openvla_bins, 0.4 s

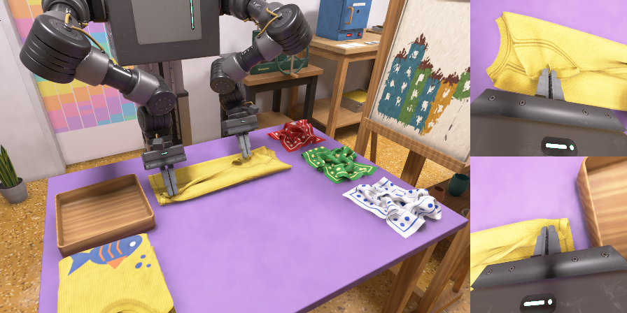R -175 95 821, 22 97 8, -89 23 -38, 3. L 37 -9 978, 22 97 7, -89 23 -39, 4. Base. Camera 1335, 0 -85 -52

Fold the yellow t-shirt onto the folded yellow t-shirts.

128 128 129 128 128 128 13 127 129 130 128 128 128 13 128 128 128
